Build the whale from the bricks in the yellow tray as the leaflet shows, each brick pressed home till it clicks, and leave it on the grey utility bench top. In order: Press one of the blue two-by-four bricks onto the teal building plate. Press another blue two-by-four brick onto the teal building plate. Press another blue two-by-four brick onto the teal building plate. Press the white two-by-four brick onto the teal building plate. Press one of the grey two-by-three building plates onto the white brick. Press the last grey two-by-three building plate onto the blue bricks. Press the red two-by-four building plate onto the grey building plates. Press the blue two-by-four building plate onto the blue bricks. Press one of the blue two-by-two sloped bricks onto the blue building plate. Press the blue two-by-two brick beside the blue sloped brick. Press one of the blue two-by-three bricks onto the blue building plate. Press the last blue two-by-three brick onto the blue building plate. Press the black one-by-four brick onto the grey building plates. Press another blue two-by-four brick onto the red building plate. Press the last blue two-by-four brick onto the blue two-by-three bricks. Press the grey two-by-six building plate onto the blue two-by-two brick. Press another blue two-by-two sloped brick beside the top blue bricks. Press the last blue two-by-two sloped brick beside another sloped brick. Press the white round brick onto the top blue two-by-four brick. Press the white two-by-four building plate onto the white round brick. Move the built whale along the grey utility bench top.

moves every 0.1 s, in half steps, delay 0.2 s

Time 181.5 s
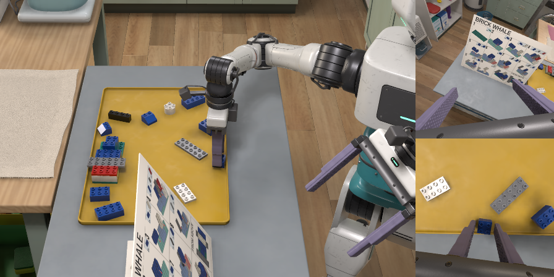C538 R503791594500600500512500599044e533749658 L550717466436576493454470584128e662696465

R500508500500500500460
R500504500500500500460
R500502500500500500460
hold
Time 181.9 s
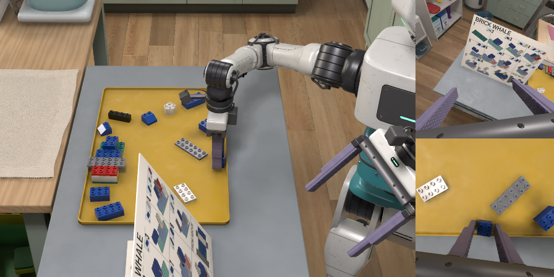C538 R503793594500600500512500599044e534749658 L550718466436576493454470584128e662696465

R500500500500500500460
hold
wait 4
R500486500
R497468499500502500500
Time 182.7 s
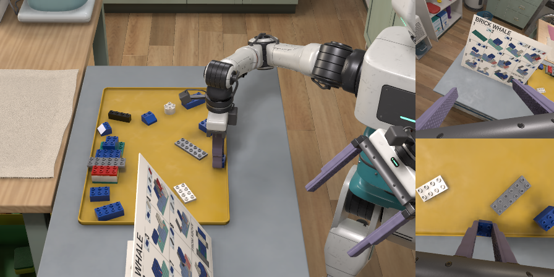C538 R503793594500600500512500599030e534750658 L550718466436576493454470584128e662696465

R487446502500508500500
R470434508500518500500e467470491
R438452515502538499500e467464493
R406480522502556499500e465468487
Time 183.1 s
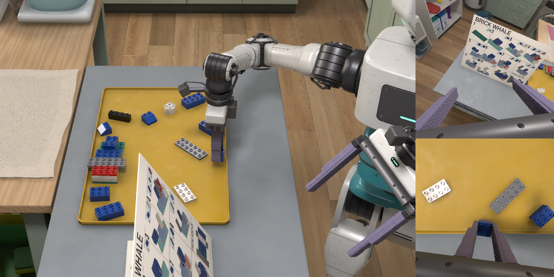C538 R502786594500600500514501599030e531749657 L550717466436576493454470584128e662696465

R387496525500566500500
R379500528501572502500
R376500527502572503500
R376502527502572503500
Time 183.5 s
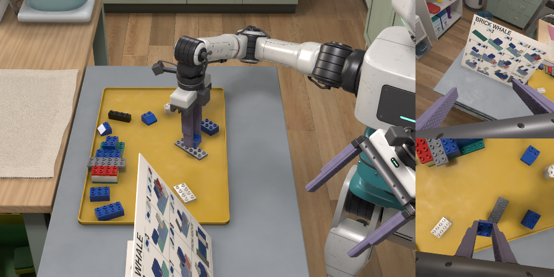C538 R483779599502600499551500586030e523742654 L550718466436576493454470584128e662696465

R377502529502574503500
R377502529502572503500
R384502527501568504500
R396502524503562505500
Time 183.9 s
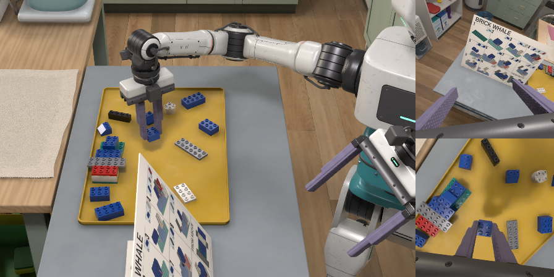C538 R456779605502600499589498545030e513735646 L550717466436576492454470584128e662696465

R427502517503544505500
R459500511502524503500
R483500507
R492500503501502502500
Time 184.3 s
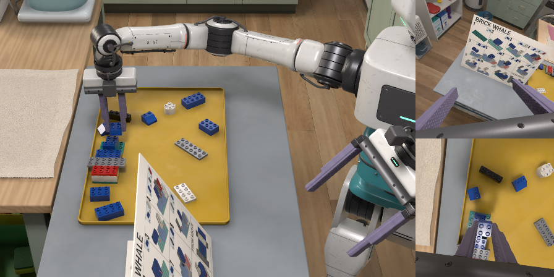C538 R435779609501600499600499502030e503724635 L550718466436576492454470584128e662696465

hold
hold
R500512500
R500522500
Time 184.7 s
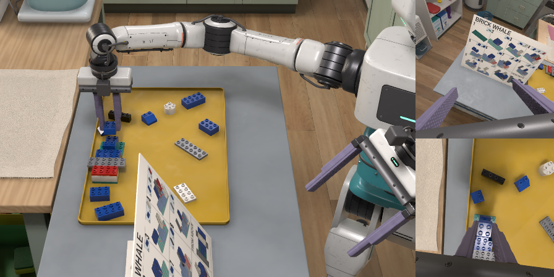C538 R432779610500600500600500498030e503723634 L550717466436576493454470584128e662696465

R500524500498500501500
R500522500
R500516500
R500508500
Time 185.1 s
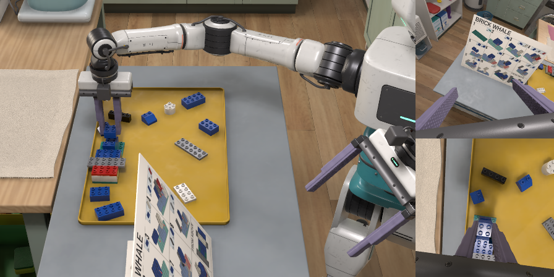C538 R432783610500600500600500498030e503723634 L550718466436576493454470584128e662696465

R500504500
R499502498
hold
R502502499
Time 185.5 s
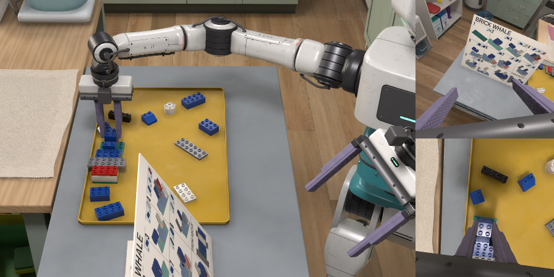C538 R432786610500600499600500498030e503724635 L550718466436576493454470584128e662696465

R502506499
R500508500
R500512500
R498518501
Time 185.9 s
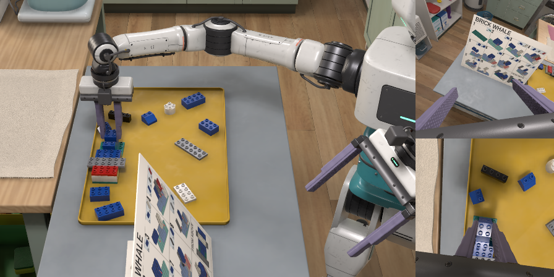C538 R432786610500600499600500498030e503724635 L550717466436576493454470584128e662696465

R498522501
R500520500
R498522501
R498520501
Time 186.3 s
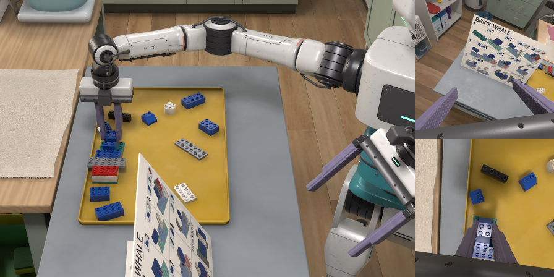C538 R432787610500600500600500498030e503724634 L550717466436576493455470584128e662696465

R498512501
R498504501
R500502500
hold
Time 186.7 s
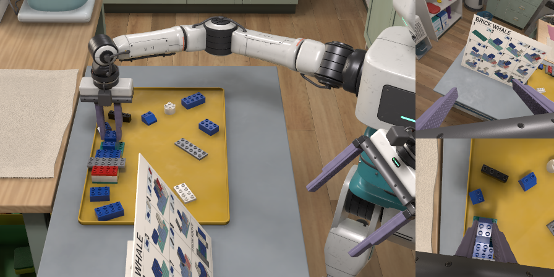C538 R432787610500600500600500498030e503724634 L550718466436576493454470584128e662696465

hold
hold
R501502502500500500510
R501502502500500500507
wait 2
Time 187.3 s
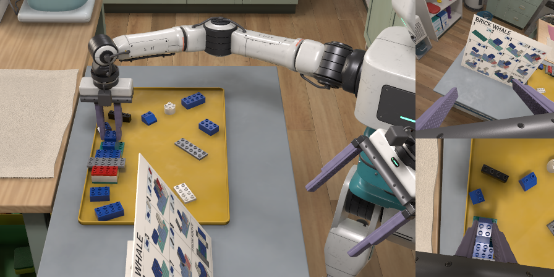C538 R432787610500600500600500498030e503724635 L550717466436576493454470584128e662696465

hold
hold
R499496498
R499486498
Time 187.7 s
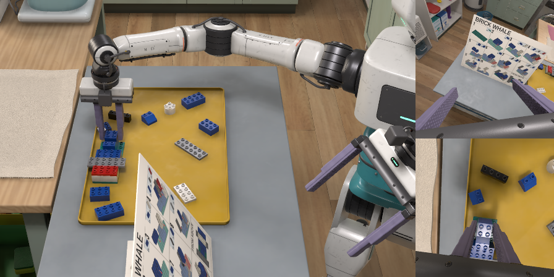C538 R432787610500600500600500498037e503724635 L550717466436576493454470584128e662696465

R500474500
R501474502
R507482503500496500500
R533492509502488499500
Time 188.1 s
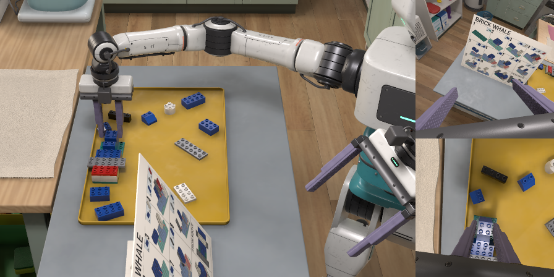C538 R432784610500600500600500498037e503724635 L550717466436576493454470584128e662696465

R562498517500478500506e533562543
R591502528499468498500e557582556
R613504535499460498500e572580560
R622508539502456499500e583558567
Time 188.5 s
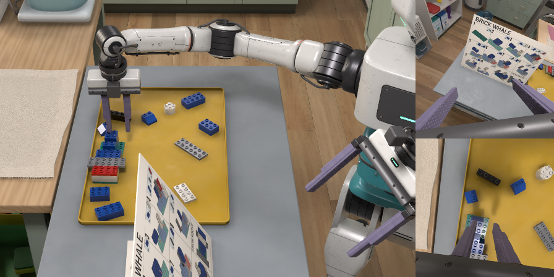C538 R439781612499600500600501508037e507731640 L550718466436576493454470584128e662696465

R624512538501454497500e589538565
R625514539501454497500e595528559
R624516538501456497500e603522554
R620516535499458496500e605516545
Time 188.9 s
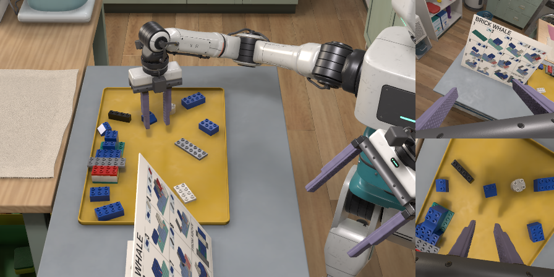C538 R465783620499600500592501539043e526745655 L550718466436576493454470584128e662696465

R609514533499462496500e597510534
R578512523499472496500
R543508510501484497500
R518504505
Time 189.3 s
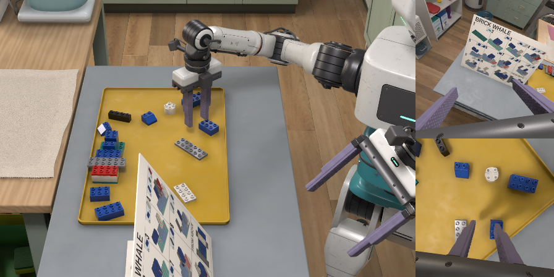C538 R491786628498600500575501566043e550750665 L550718466436576493454470584128e662696465

hold
hold
hold
R500506500
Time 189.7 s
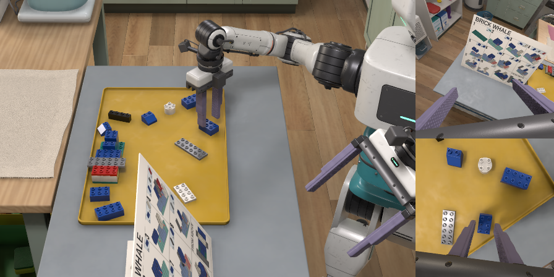C538 R497787630499600500570501571043e555751666 L550718466436576493454470584128e662696465

R500510500499498498500
R500514500
R499516498500500500500
R499518498
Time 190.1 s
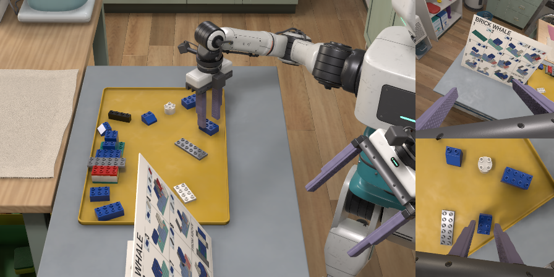C538 R497788630500600500570500571043e555751666 L550717466436576493454470584128e662696465

R500516500
R501512502
R500508500500500500460
R500504500500500500460
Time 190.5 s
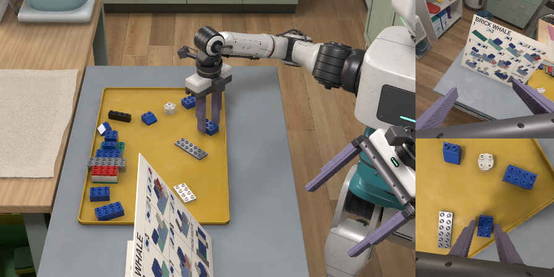C538 R497792629500600500570500571043e557752666 L550718466436576493454470584128e662696465

R500502500500500500460
R500502500
R500502500500500500463
hold
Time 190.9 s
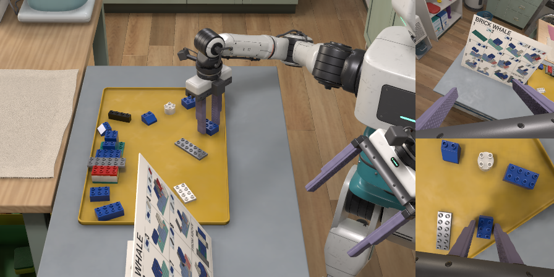C538 R497793629500600500570500571037e557752666 L550718466436576493454470584128e662696465

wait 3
R500486500
R495466496500502500500
R476444485500508500500e452472501
R451434473500516500500e425448500
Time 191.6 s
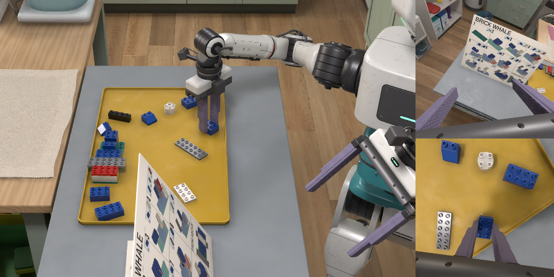C538 R497792630500600500570500571030e557752666 L550718466436576493454470584128e662696465

R423454457500526500500e405448484
R402480443500534500500e396462466
R391496438501536502500e395474450
R388500437501536502500e401482439
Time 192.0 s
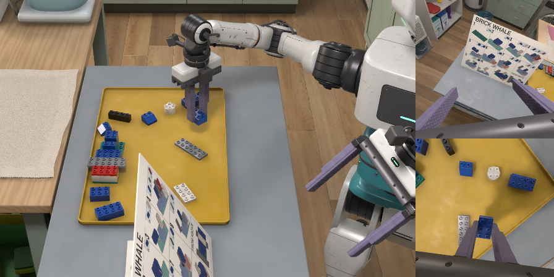C538 R486780624501600500578500562030e541743664 L550717466436576492454470584128e662696465

R388500437499538503500
R388500437501538504500
R390502439501536504500e424454426
R388502437499536503500e429444415
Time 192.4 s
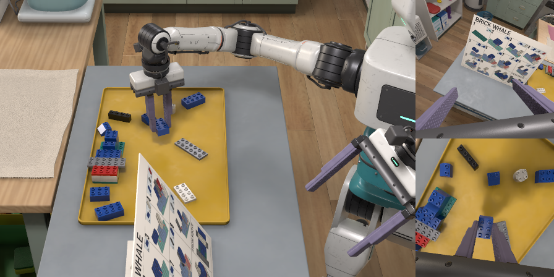C538 R462779610502600500593498537030e518736651 L550717466436576492454470584128e662695465

R395502440499536503500
R405500448501532504500
R432500466501522504500
R459500482499512506500e487464456
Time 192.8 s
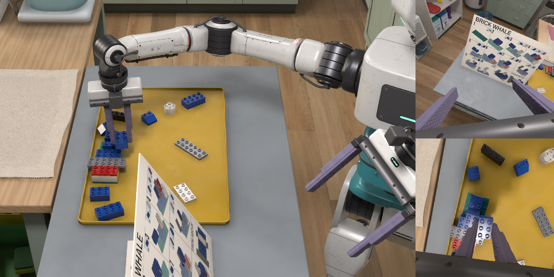C538 R438780596503600500599497510030e502721632 L550718466436576492454470584128e662696465

R481500493e494484484
hold
R500502500500500500500
R500502500
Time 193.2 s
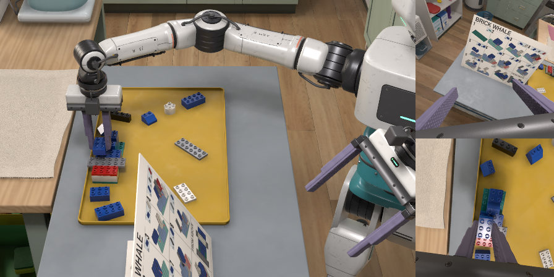C538 R428779591500600500600500499030e497712620 L550717466436576492454470584128e662695465

hold
R501508502
R501514502
R500516500
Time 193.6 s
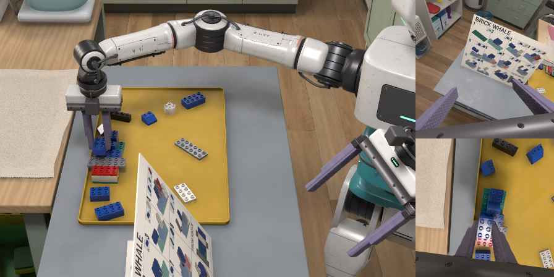C538 R428779591500600500600500499030e497712620 L550718466436576493454470584128e662695465

R500516500
R499510503
R499506503
R499506503
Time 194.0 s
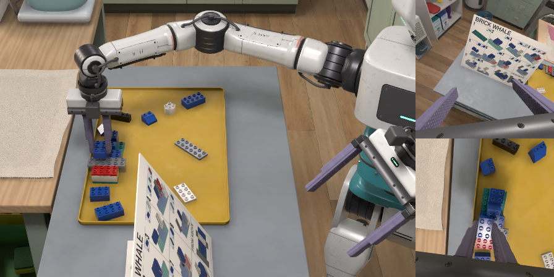C538 R428783591500600500600500499030e497712620 L550718466436576493454470584128e662695465

R501506502
R500506500
R500508500
R500514500
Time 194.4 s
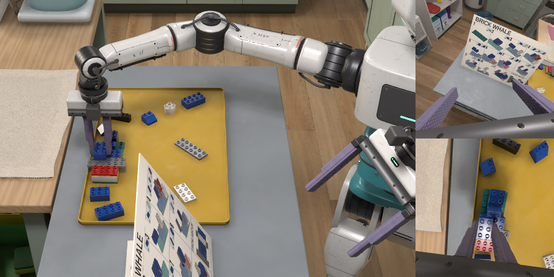C538 R428784591500600500600500499030e497713621 L550718466436576493454470584128e662695465

R500522500e501494497
R500528500
R500528500
hold
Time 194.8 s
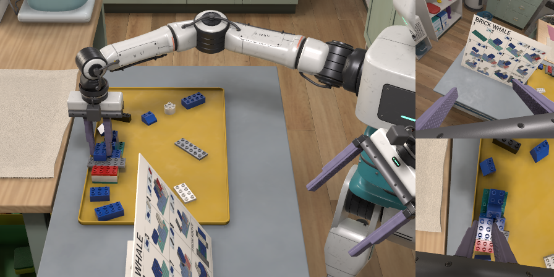C538 R428785591500600500600500499030e497712620 L550717466436576493455470584128e662695465

hold
R500516500
R500504500
R500502500
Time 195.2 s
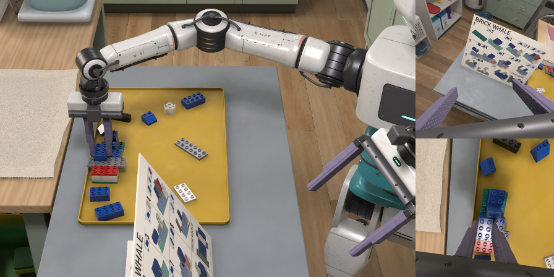C538 R428785591500600500600500499030e497711619 L551717466435576493455470584128e662696465

hold
hold
hold
R501502502500500500510
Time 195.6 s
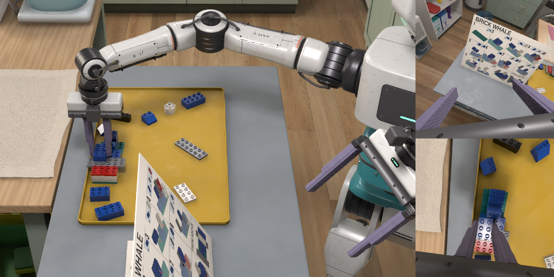C538 R428785591500600500600500499030e497712620 L550717466436576493454470584128e662696465

R501502502500500500507
hold
hold
R499496498
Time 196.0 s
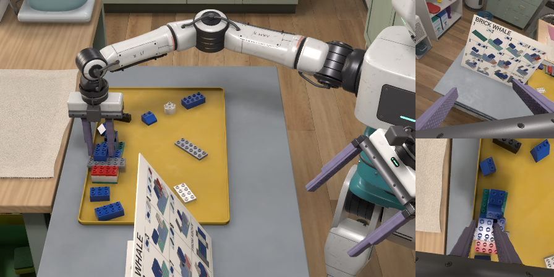C538 R428785591500600500600500499040e497712621 L550717466436576493454470584128e662695465

R499484498
R500472500
R501474497
R503484486500500500516
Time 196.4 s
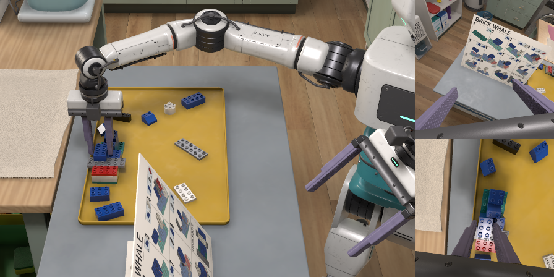C538 R428783591500600500600500499037e497711621 L550717466436576493454470584128e662695465

R504494452502496499500
R505500415502492499500
R508514389500488500500
R509528384498488501500
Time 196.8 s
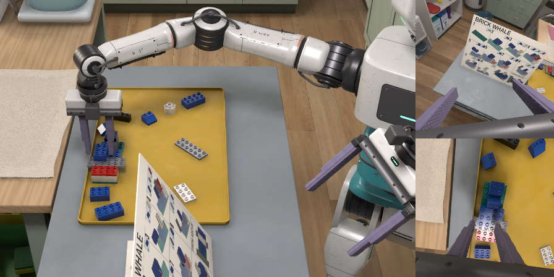C538 R428780584500600500600500501053e497709618 L550717466436576492454470584128e662695465

R507532413500492500500e495492428
R505528451500496500500e498494451
R501516480e499498481
R499506496e499502498
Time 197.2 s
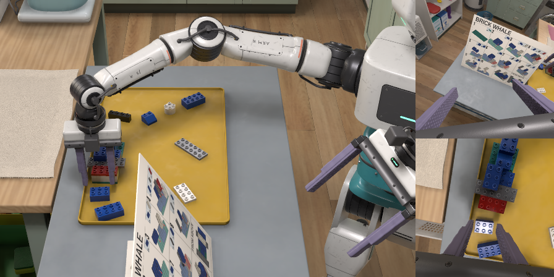C538 R430786563500600501600500508053e494705600 L550718466436576492454470584128e662695465

Re499502503
hold
hold
R500504500498498501500
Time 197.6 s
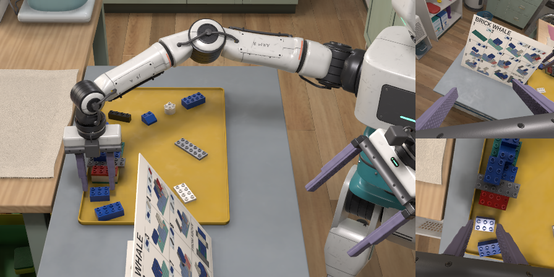C538 R430787561500600500600500508053e494705598 L550718466436576493454470584128e662696465

R500508500
R500508500499498498500
R499506498e501500490
R499506498e503492491
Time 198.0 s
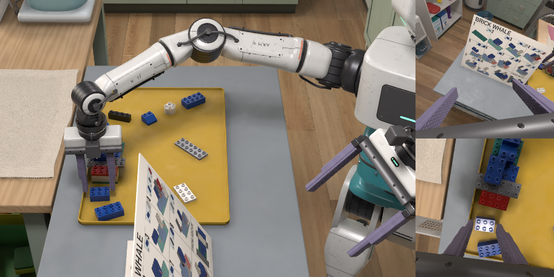C538 R430788561500600500600500509053e494706598 L550717466436576493454470584128e662696465

R500506500501500502460
R501504502500500500460
R500502500500500500460
R500502500
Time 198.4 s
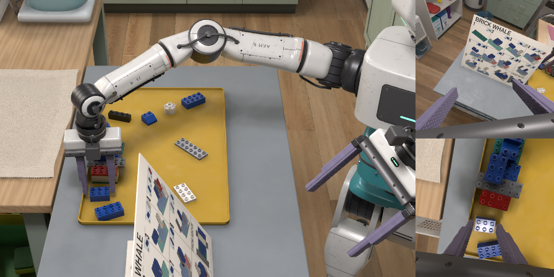C538 R430789561500600500599500510053e494705597 L550717466436576493454470584128e662696465

R500502500500500500460
R500502500500500500490
R500502500500500500490
R500502500500500500490
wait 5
R500486500
R499466503500496500500
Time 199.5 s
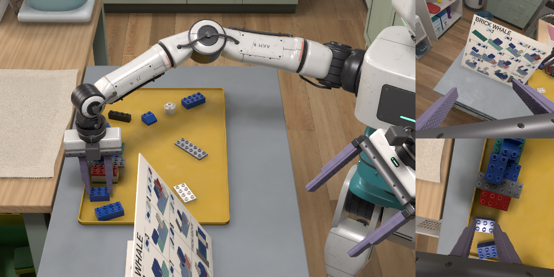C538 R430790561500600500600500510040e494705597 L550717466436576493454470584128e662696465

R502440513500482500500
R506426527500464500500
R509444542500444500500
R509474554502428499500
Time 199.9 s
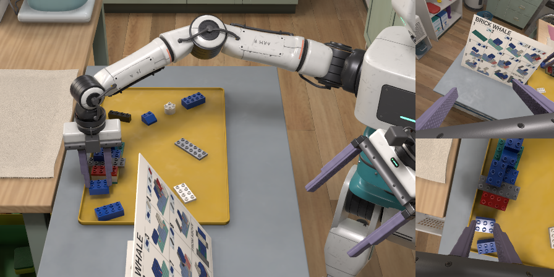C538 R430782562500600500599500516040e495702599 L550718466436576493454470584128e662696465

R512494557502420499500
R512500557502418499500
R512500557500418500500e508532562
R512500557500420500500e510542561
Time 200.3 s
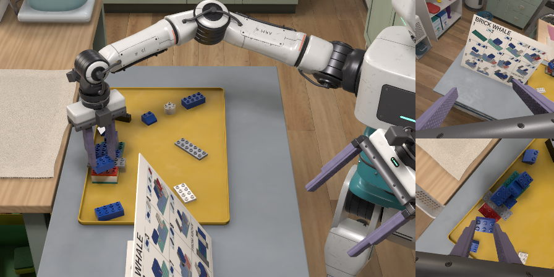C538 R433774573500600500578500563040e497700612 L550718466436576493455470584128e662696465

R511502555502424499500e510548551
R511502548502430499500
R508500533502450499500
R505500518502474499500
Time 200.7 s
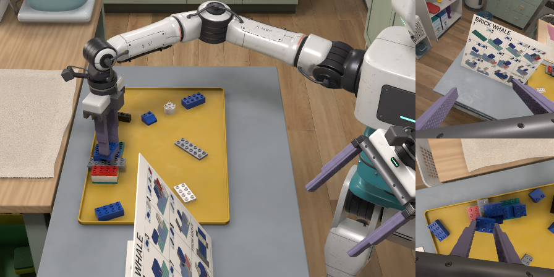C538 R435774586500600499527501596040e499709625 L550717466436576493455470584128e662696465

R503500508500490500500
R501500502500496500500
hold
hold
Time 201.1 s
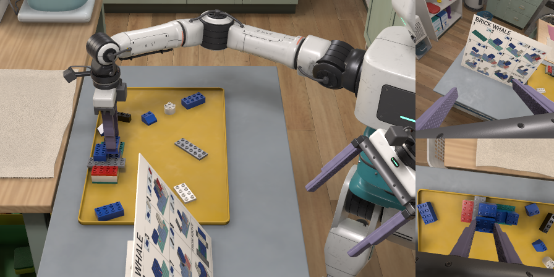C538 R436774591500600499502501600040e500717629 L550718466436576493454470584128e662696465

R500506500
R500514500
R500524500
R500528500
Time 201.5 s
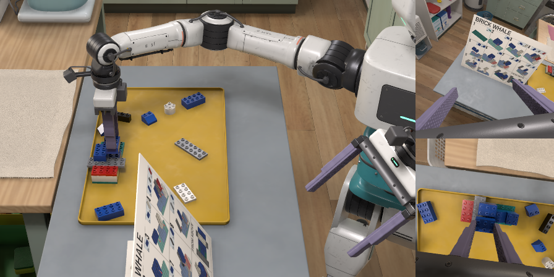C538 R436775591500600500501500600040e500716629 L550718466436576493454470584128e662696465

R498518501
R498508504
R498504504
R498506501
